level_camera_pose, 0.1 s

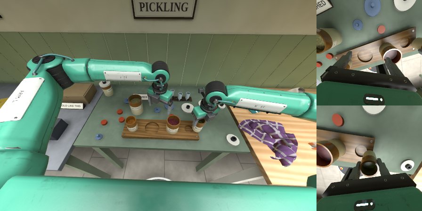R 218 477 306, 1 100 1, 96 -1 28, 49. L 7 431 371, 0 100 0, 84 0 -54, 104. Base. Camera 590, 0 75 67, 100 0 0
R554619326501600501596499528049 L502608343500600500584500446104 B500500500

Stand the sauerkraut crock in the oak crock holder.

R547621328500600500588499547039 L491607350500600500589500454104
